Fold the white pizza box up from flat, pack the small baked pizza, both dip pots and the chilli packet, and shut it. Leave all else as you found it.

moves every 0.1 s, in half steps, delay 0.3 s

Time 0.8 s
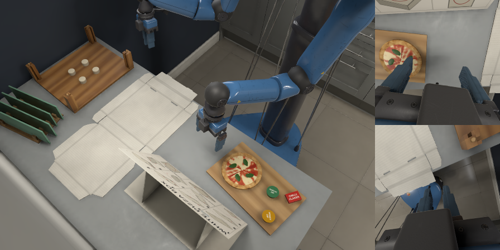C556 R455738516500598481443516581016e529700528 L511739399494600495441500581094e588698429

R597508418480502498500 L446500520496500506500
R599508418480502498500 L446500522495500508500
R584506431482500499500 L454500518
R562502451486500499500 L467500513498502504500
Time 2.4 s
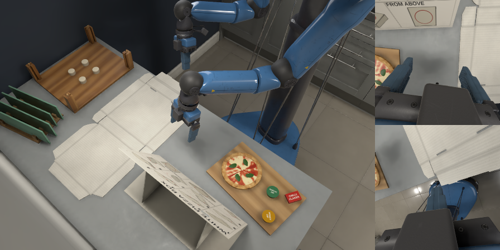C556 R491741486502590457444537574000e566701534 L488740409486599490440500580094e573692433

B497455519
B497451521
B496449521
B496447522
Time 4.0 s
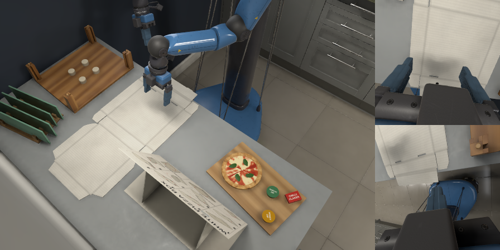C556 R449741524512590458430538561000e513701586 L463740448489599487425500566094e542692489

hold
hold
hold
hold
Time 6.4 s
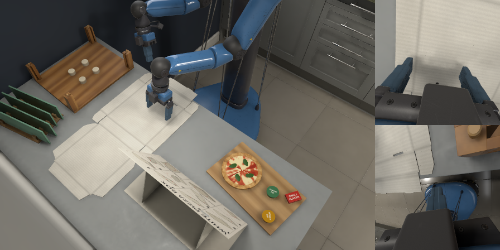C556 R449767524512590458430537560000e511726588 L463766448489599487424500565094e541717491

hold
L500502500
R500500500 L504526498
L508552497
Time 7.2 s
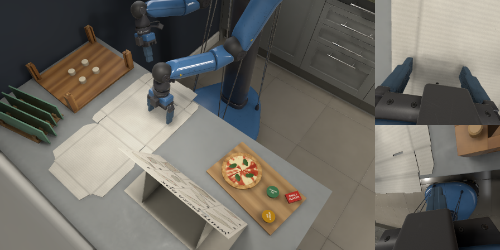C556 R449767524512590458430537560000e511727588 L464773448489599487424500565094e542719491

R502510494499498490500 L525518516
R502510494501498490500 L553518537
R504506496499496492500 L574518552
R506506499499496492500 L580518557
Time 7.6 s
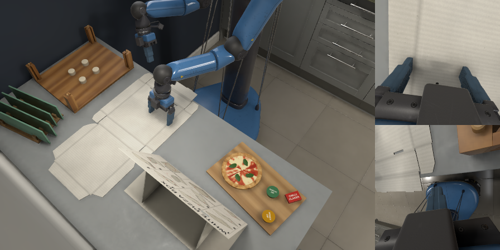C556 R450768524515589458430540559000e510727587 L464775448488598486424500565094e542719491

R506506497499498492500 L580518555
R506506495499498492500 L576518550
R504508496501498492500 L563520543
R502508496501498490500 L550518532
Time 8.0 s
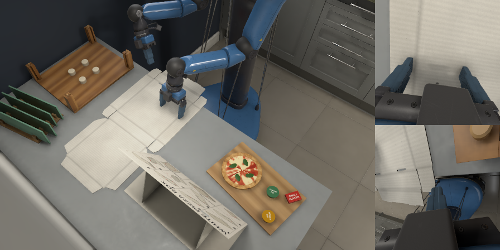C556 R451770523522588458432545558000e508727586 L478775458487598486424500565094e555725498

R502504496 L533518519
L517518509
hold
hold
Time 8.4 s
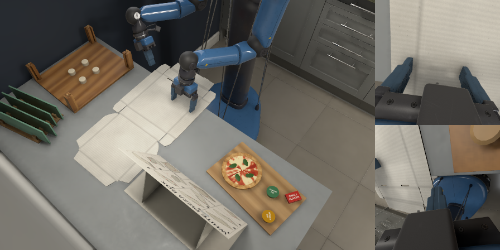C556 R451771522529586458434550556000e506728584 L488775465488598486424500565094e567728505

L521518518
R500504498498500498500 L532520531
R504526496491498489500 L526520526
R511546493483496483500
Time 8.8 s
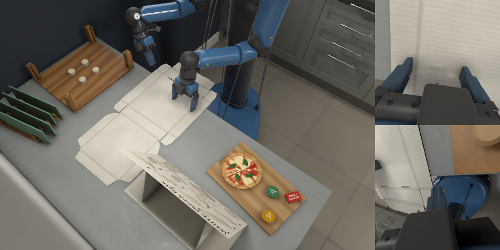C556 R452771522529586458434550556000e505728584 L489775466488598486424500565094e568728505

R515538489485498483500
R517516483491498487500
R517488483495500494500
R517466485
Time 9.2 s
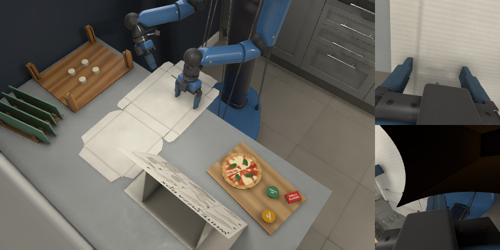C556 R454778521537579452438560551000e504728583 L492775469488598486424500565094e572728507

R524456482502500504500
R530460474507498509500
R535470469515500517500
R539484467522500526500
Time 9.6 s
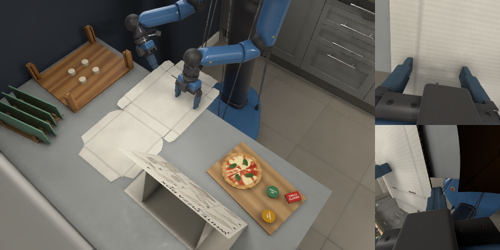C556 R457774519540577450440563549000e505728584 L492775469488598486425500566094e572728507

R539496467526498530500
R537508471526498530500
R530512476520500526500
R519514484515500517500
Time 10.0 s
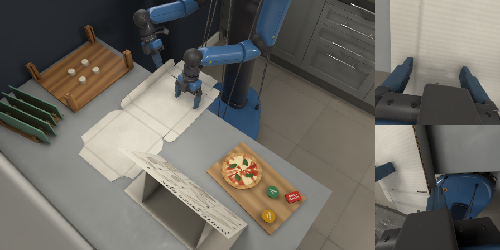C556 R463768514526588461431545557000e507727588 L492775469488598486424500566094e572728507

R511510491507500509500
R504504500
R492498523495500494500
R486494549489500487500
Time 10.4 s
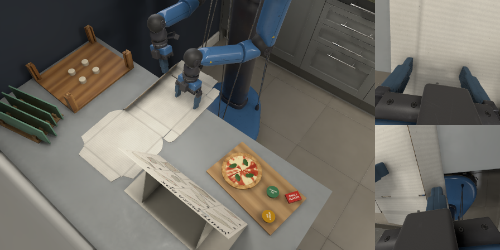C556 R468770509510596474425524561000e504727591 L492775469488598486425500566094e572728507

R496502568489502489500
R512508569490502495500
R531500535
R541488491
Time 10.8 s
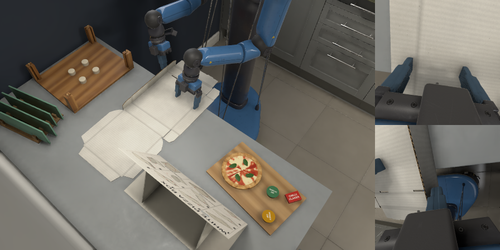C556 R466769516515594469426531560000e507726594 L492775469488598487425500566094e572728507

R530480458500500500500
R509478443
R479484440
R456494450
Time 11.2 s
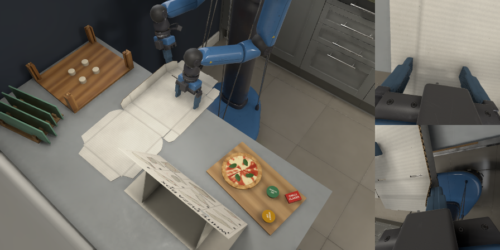C556 R473768521515593466427534560000e516723602 L492775469488598486425500566094e572728507

R452502468
R463500485
R477470492
R477442488
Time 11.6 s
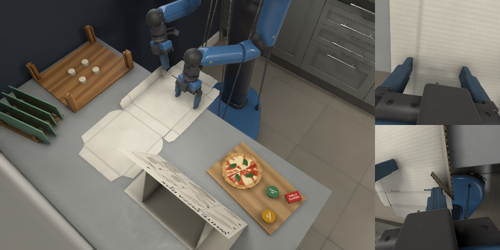C556 R468766510516593466427534559000e507727594 L492775469488598486425500566094e572728507

R444456475
R405484464
R383502456
R382510452
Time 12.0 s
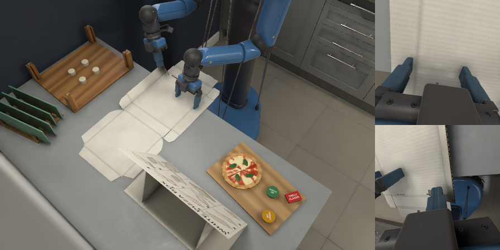C556 R461758507515592465427535559000e502728587 L492775469488598486425500566094e572728507

R397530441
R414548429
R429556416
R442556405
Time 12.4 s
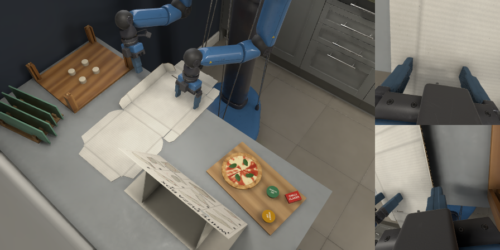C556 R437759497516592465427535559000e486727571 L492775469488598487425500566094e572728507

R464536397
R487510397
R519492417
R549484446
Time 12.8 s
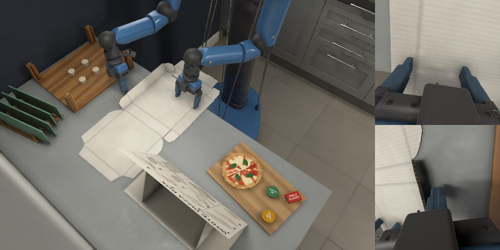C556 R422770478516593466427535559000e471722556 L492775469488598486425500566094e572728507

R564488479
R566492507
R551502536
R534510555
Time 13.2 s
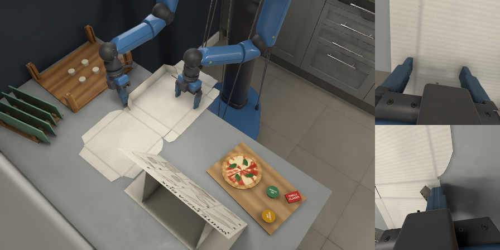C556 R428768463516593466427534559000e468717545 L492775469488598487424500565094e572728507

R514514551
R499514536
R495510518
hold
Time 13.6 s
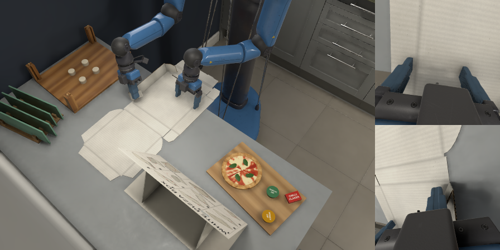C556 R437768472515593465427534559000e476722553 L492775469488598487425500566094e572728507

hold
hold
R501474512502500500540
R502450524504500500540
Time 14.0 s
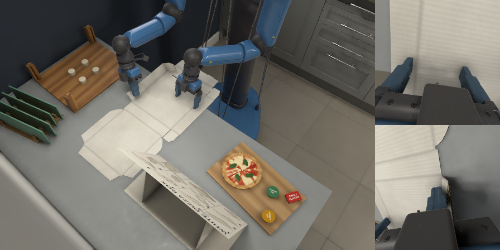C556 R437770475515592465427534559000e478724557 L492775469488598487425500566094e572728507

R502458528506498499540
R502480526508498499540
R502494524510498499540
R504500522512496497540
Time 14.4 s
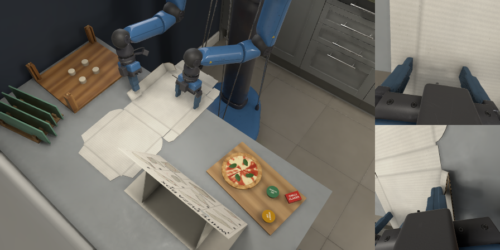C556 R437763479515593467427533560000e478724558 L492775469488598487425500566094e572728507

R504504520512496497540
R505512516510496499500
R512532505506498499500
R517548493504500500500
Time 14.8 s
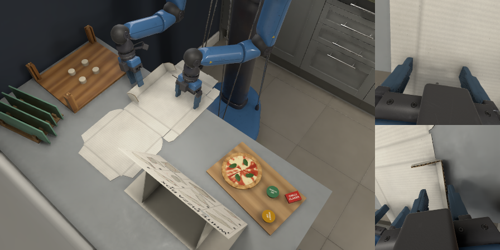C556 R438761484517595475426530561047e478724558 L492775469488598487425500566094e572728507

R524546482504500502500
R530538474507500509500
R528528474520500526500
R526520476531500539500
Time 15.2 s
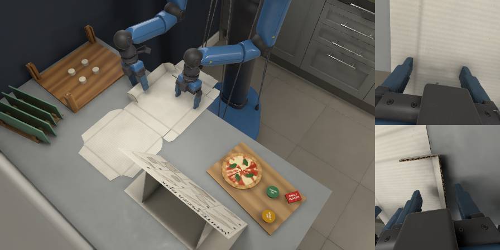C556 R441768485518596479426527561066e479724559 L492775469488598487425500566094e572728507

R520522482526500530500
R511528489515500517500 L506512500502498498460
R502520494 L510478501504498500460
L520444498508498505460
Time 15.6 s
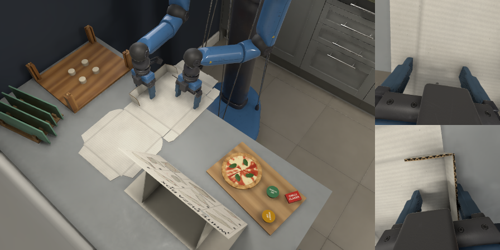C556 R448774480498600495423501563066e483724555 L492775469488598487425500566094e572728507

R500522498502500502500 L549454484517498517500
L582492475530498529500
L595512472533498533460
L590516475529498533460
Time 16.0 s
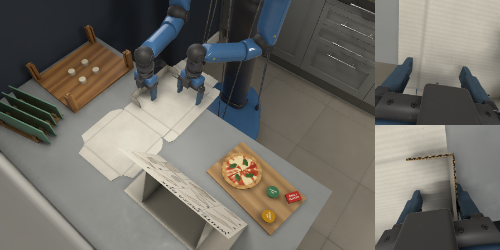C556 R448775479495600498422497563065e484723552 L496767469485598490424494565087e574728508

L576514478526498528460
L562512483522500522460
L541510487515500515460
L519506492505500506463
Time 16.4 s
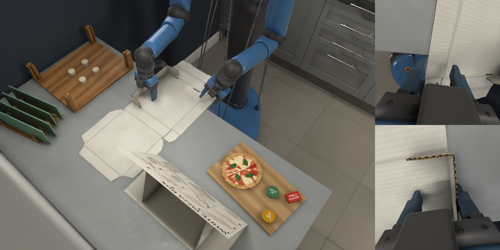C556 R448775479495600498422497563065e484723552 L516769464461591513429461559054e586728518

hold
hold
hold
hold
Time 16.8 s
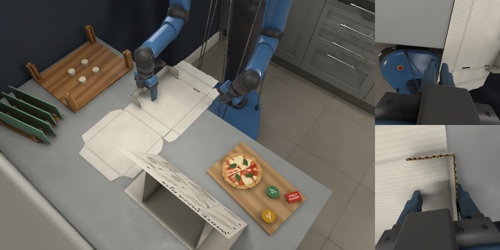C556 R448775479495600498422497563065e484723552 L524770463452585520434449555014e584727523

hold
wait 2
L497504494502500498500
hold
hold
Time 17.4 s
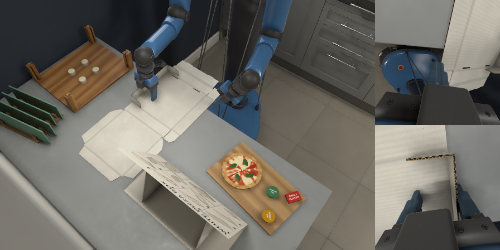C556 R448775479495600498422497563065e484723552 L524770463453586520433450555000e584727523

hold
L496528504507500511500
L493552511514502519500
L489546517517502517500
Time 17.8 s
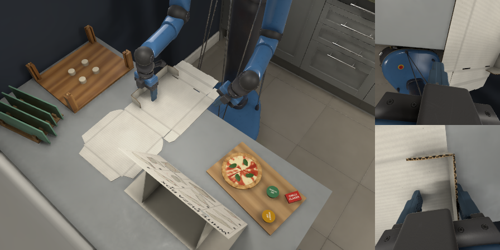C556 R448775479495600498422497563065e484723552 L523771462453586521433450555000e584727522

L482524519513502513500
L483492517
L483466513
L477458514498500498500
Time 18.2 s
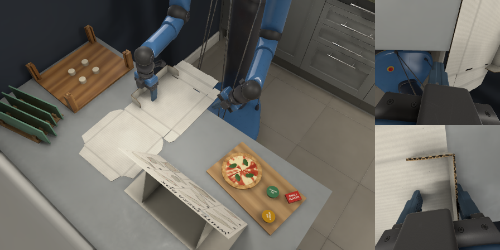C556 R448775479495600498422497563065e484723552 L522779465444577529440438550000e583727522

L468460521493500493500
L462470525485500483500
L459484529478502472500
L459496529475502468500
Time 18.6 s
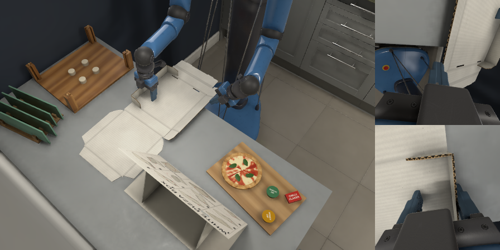C556 R448775479494600499422496563064e484723552 L519772469445578529439438550000e584727524

L460504527474502470500
L468512521478500476500
L477514514485500483500
L488512505493500491500
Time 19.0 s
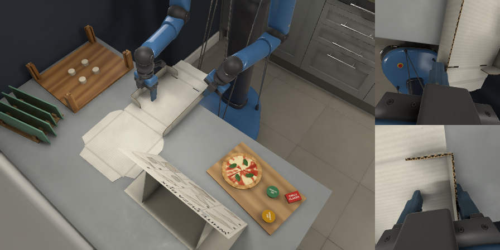C556 R448775479494600498422496563064e484723552 L512769474463592514429462560000e589727522

L498506500500500500500
L525498492505500508500
L551496492509500513500
L566504507507498513500
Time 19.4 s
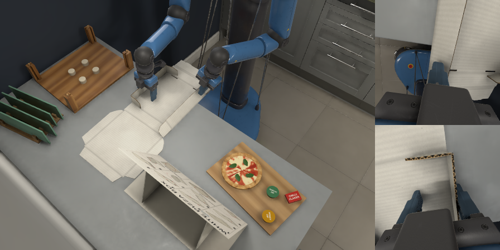C556 R448775479494600498422497563065e484723552 L508770477473596504426476563000e590727517

L562510523503498510500
L527500534
L485488537
L454482518
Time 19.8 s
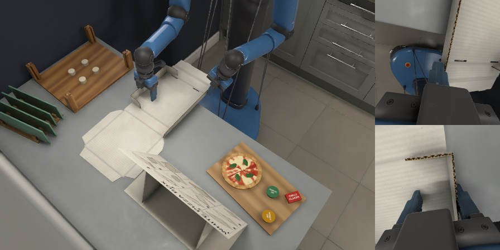C556 R448775479495600498422497563065e484723552 L520770478465593509428467561000e596725526

L440480495
L445484465
L458494446
L476502448
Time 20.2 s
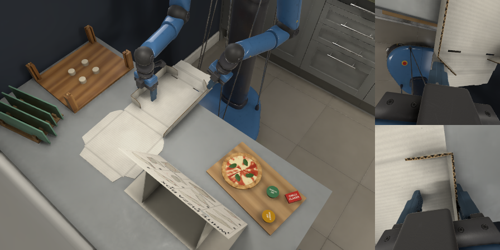C556 R448775479494600498422497563065e484723552 L516767484464593509428466561000e601723527

L491502459
L494472471
L490442473
L485454439
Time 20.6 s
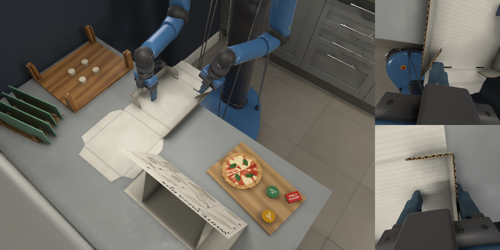C556 R448775479494600498423497563065e484723552 L509766476464593509428466561000e591727520

L482484398
L480504378
L476512374
L461530384
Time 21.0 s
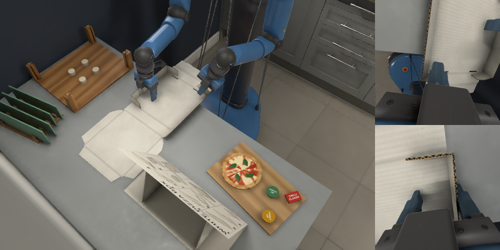C556 R448775479494600498423497563065e484723552 L506757464463593509428466561000e583728514

L446550399
L429560412
L418556423
L404536444
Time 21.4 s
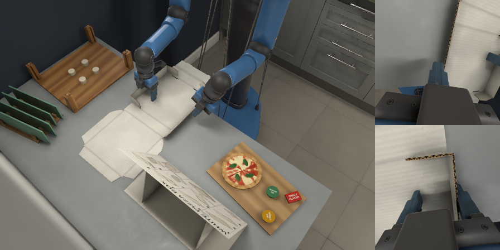C556 R448775479494600498423497563065e484723552 L499762439463593510429465561000e569727497

L398512467
L413494503
L437484535
L467488557
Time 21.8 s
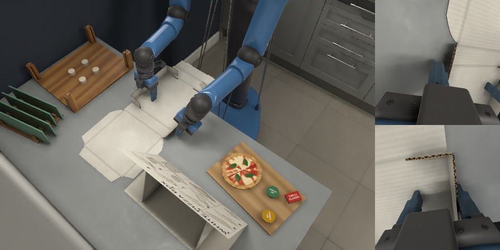C556 R448775479494600498423497563065e484723552 L481771424464593510428466561000e555721481

L495494564
L525504556
L547510542
L546514522
